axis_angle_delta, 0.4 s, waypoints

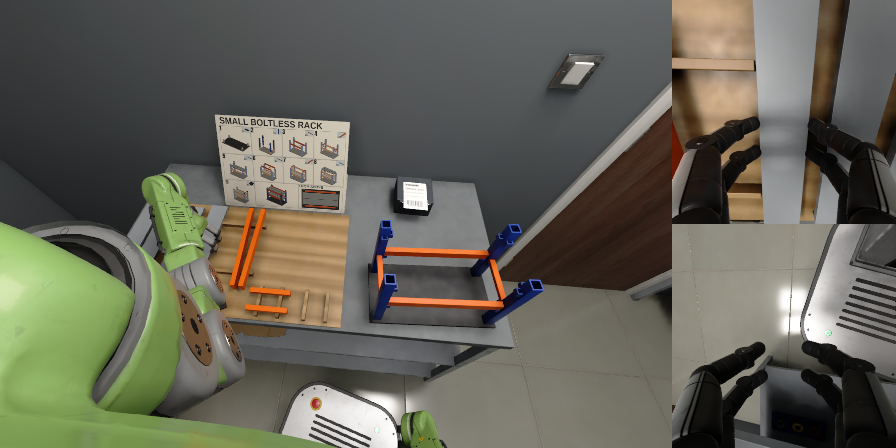R 158 -220 517, -1 -21 -98, -31 93 -19, 40, tips 18 -28 147, 18 28 147, -18 28 147, -18 -28 147. L 397 575 847, 0 0 -100, -25 97 0, 51, tips 18 33 147, 18 -34 146, -18 -34 146, -18 33 146. Base. Head 20 55. Camera 100 26 1626, 54 20 -82, 34 -94 0

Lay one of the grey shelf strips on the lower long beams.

right position: 0.0 0.0 0.0; gripper: 4.0; thumb: 0.0 0.0 0.1; index: 0.0 0.0 0.0; middle: 0.0 0.0 0.0; ring: 0.0 0.0 0.0
left position: -0.3 0.8 2.6; gripper: 3.6; thumb: 0.0 -1.0 -0.2; index: 0.0 1.5 -0.3; middle: 0.0 1.5 -0.3; ring: 0.0 -1.3 -0.3
base: 0.0 0.0 0.0
